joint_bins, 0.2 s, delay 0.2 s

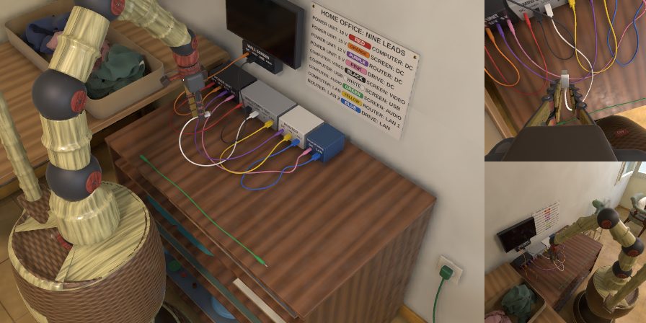R joints -20 8 36 96 -7 36 42, 542 166 852, 9 -4 -99, -29 -96 1, 16. Torso joints 131. Base. Camera -301 -990 2063, 46 53 -71, 73 -68 -2

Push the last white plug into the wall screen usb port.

129 149 118 103 131 141 110 12 128 128 128 128
